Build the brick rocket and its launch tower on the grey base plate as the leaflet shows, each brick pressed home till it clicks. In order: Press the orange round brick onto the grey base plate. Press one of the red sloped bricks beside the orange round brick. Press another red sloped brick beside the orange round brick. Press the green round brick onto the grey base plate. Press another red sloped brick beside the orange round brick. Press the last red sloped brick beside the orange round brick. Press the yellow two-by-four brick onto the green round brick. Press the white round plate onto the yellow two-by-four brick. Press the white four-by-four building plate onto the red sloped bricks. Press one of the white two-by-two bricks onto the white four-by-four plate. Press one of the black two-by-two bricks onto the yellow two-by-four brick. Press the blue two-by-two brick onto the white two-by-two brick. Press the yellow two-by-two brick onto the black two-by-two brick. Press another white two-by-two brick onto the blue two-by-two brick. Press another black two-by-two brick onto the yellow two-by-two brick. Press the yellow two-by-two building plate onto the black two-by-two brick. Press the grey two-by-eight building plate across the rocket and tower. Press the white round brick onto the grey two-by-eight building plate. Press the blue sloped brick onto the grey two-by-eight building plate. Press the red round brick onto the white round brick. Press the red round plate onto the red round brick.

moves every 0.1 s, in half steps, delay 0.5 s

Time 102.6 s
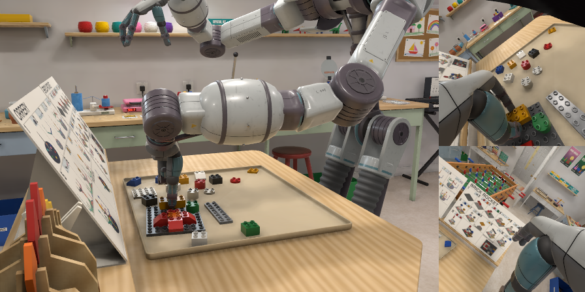C513 R437493619500600500410500456119t521486652i530630654m506630655e491492729 L470591494500600501522501402013t523466653i525420655m509444578e575528495

hold
hold
L500512500t503471490i504529489
L500516500t503469489i504530488
L500520500i504531488
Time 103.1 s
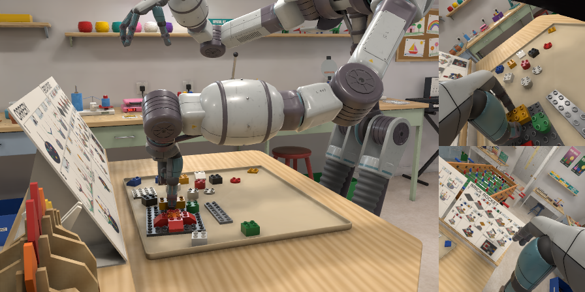C513 R437494619500600500410500456119t521486652i530630654m506630655e491492729 L470592494500600501522501402013t523466653i525421655m509444578e575528496

L500522500t503470490
L500526500t502470490
L500530500
L500532500
L500530500
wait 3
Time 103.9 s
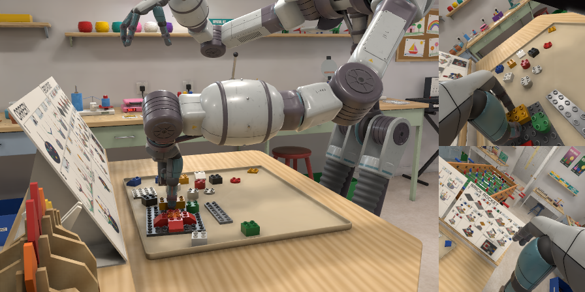C513 R438493619500600500410500456119t521486652i530630654m506630655e491492729 L470592494500600501522501403013t523466653i525421655m509444578e575528496

L500530500
hold
L500522500
L500506500
L500500500t501484496i502516495
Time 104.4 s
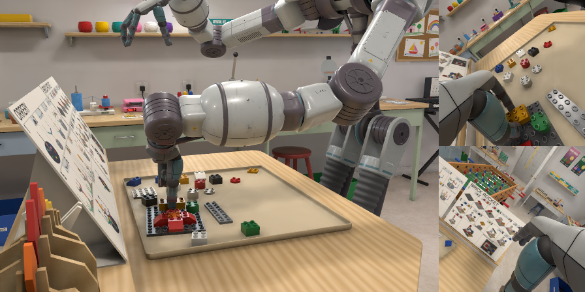C513 R438494620500600500410500456119t521486652i530630654m506630655e491492729 L470593494500600501522501403013t523466653i525421655m509444578e575528496

L500500500t501500500i500501500
Lt500501500i500499500
hold
hold
L501502502t500500499i500500499
Lt500502500i500498500
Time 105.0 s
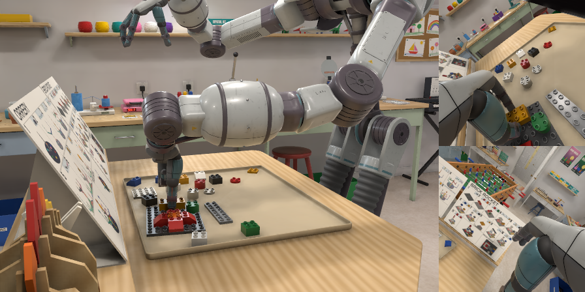C513 R437494619500600500410500456119t521486652i530630654m506630655e491492729 L470592494500600501522501403014t523467653i525421655m509444578e575529496

Lt500503500i500497500
L500496500t500503500i500496500m500500501
L500488500t499506500i498493500m500501506
L500476500t499507500i497491500m500502509
L503470500t499504500m500502509
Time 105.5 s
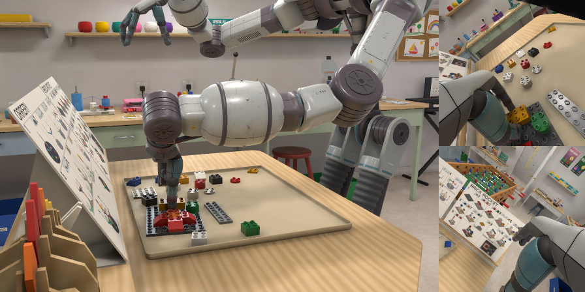C513 R437493619500600500410500456119t521486652i530630654m506630655e491491729 L470592494500600501522500402017t523469653i525419655m509444578e575529496

L503474500m500500507
L502486499m500499505
L500498500
hold
Lm500500501
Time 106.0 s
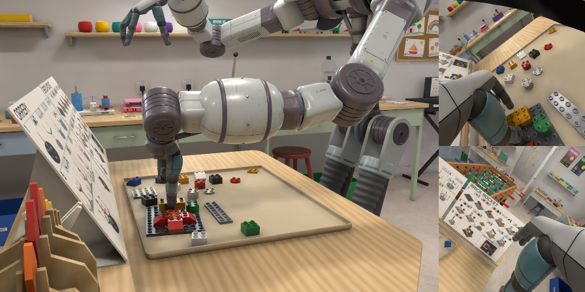C513 R437493619500600500410500456119t521486652i530630654m506630655e491491729 L470589494500600500522500403029t522477653i522409655m509446586e576528495

hold
hold
Lt500501501i500498501
Lt500509502i499489502
Lt500521502i500479501
Lt500528500i500471498
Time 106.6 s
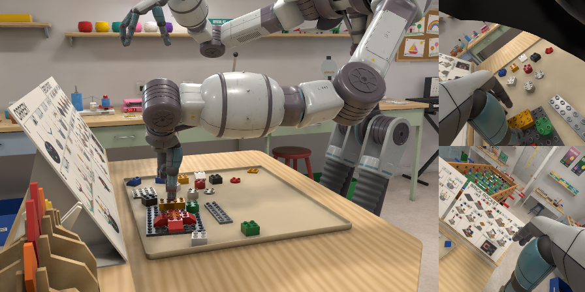C513 R437493619500600500410500456119t521486652i530630654m506630655e491491729 L470586494500600501522501402031t521477653i522407655m509446593e576527494

Lt501524497i501477496
Lt500516497i500487497
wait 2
Li500497499
L501500502500498500500t500493502i500502501
L505498506500494500500t500490501i500506501
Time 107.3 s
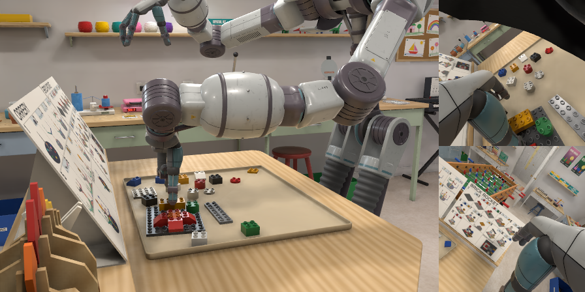C513 R437493619500600500410500456119t521486652i530630654m506630655e491491729 L470586494500600501522501402077t522508653i522375654m509446593e576527494

L509496511500488500500t500488501i500509501
L513494515500484500500t500489500i500510500
L514494520500482500500t500490500i500510500
L516494523500478500500t500490500i500510500
L519496526500472500500t500490499i500510500
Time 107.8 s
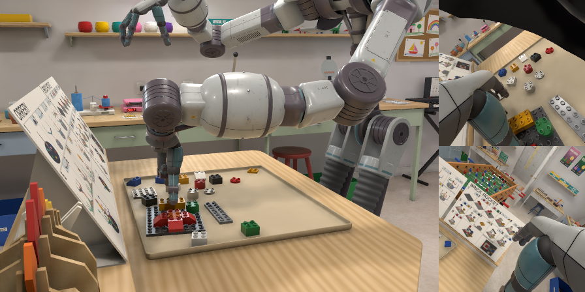C513 R437493619500600500410500456119t521486652i530630654m506630655e491492729 L470586495500600500524500403077t521508653i521376654m509446593e577528494

L520496528501468502500t500490493i500510494
L520500530501468502500t502489486i501510489
L523506531500466500500t502491484i502509484
L522510533502464499500i503508487
L522510533501464502500t501495493i502503492
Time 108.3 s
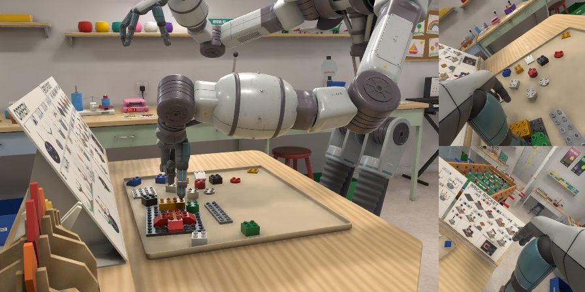C513 R437493619500600500410500456119t521486652i530630654m506630655e491492729 L474584500501600500541499409051t521491653i522393655m509446593e587534493

L521512532501464502500i500500499
L524512532500464500500t501493497i500502501m500500499
L524512532500464500500t500502500i500502500m499500500
L522512533500466500500t499500500
L522512533500466500500t500495499i501506497m500500499
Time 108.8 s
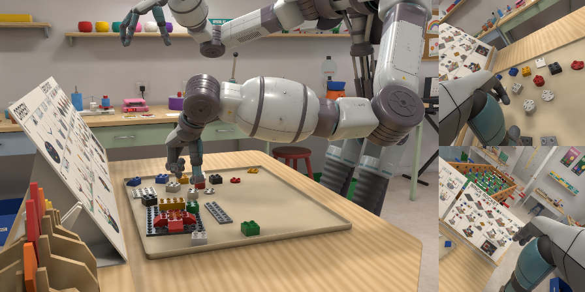C513 R437493619500600500410500456119t521486652i530630654m506630655e491492729 L479585508501600500566500425029t524477635i525409636m509446593e602542494

L521510532501466502500t500499500i500500499m500500501
L523510531501466502500i500499500
L520510528500468500500m500500501
L520510528500470500500
L517508524498474501500
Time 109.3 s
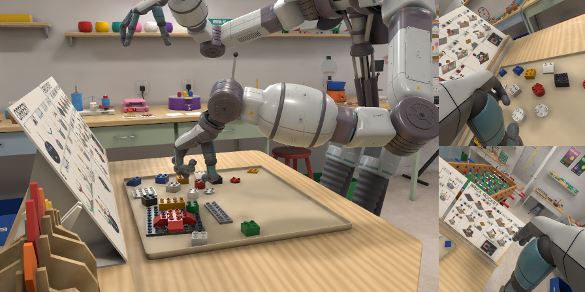C513 R437493619500600500410500456119t521486652i530630654m506630655e491492729 L485587516501600500586499449023t524472633i525412635m508446592e614549498

L517508520497476500500
L512506518499480498500
L511506517500482500500
L509506511500488500500
hold
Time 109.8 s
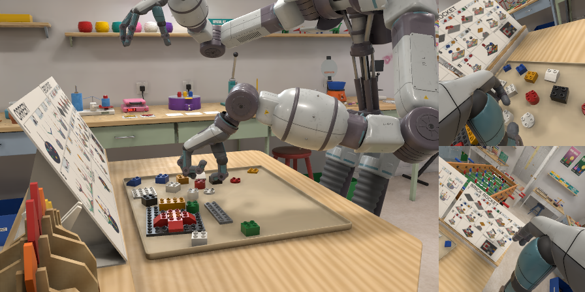C513 R437493619500600500410500456119t521486652i530630654m506630655e491492729 L490590523500600501597500475024t524473633i525411635m508446593e623556506

hold
hold
hold
L501508502500502500500
L501520502
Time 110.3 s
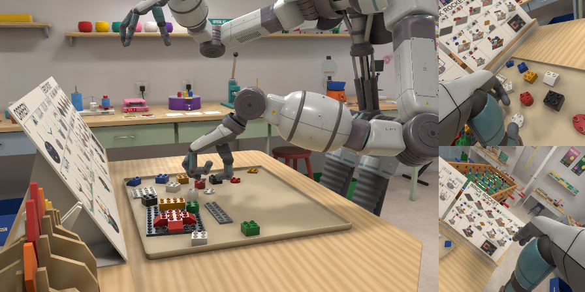C513 R437493619500600500410500456119t521486652i530630654m506630655e491492729 L492591526501600500599499488024t524473633i525411635m508446593e626559511

L501532502
L500538500
L500532500
L498522501
L497510500
L500506500
